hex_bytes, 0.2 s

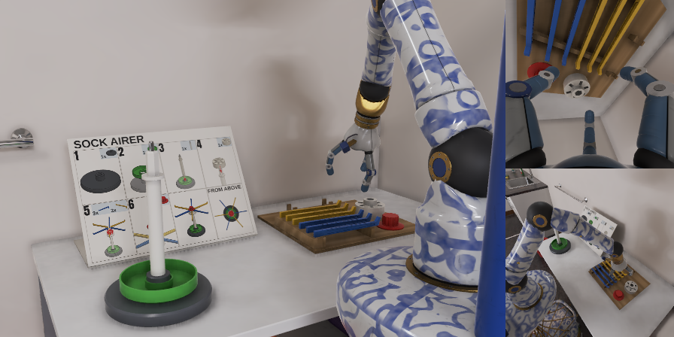R 262 314 1299, -11 94 32, -34 -34 88, 100, tips 0 -58 147, 50 29 146, -50 28 147. Base. Camera 1217, 0 22 98, 100 1 0

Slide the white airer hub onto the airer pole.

5DC8D79379197F6AA34C4800800800800800800800800800800800800
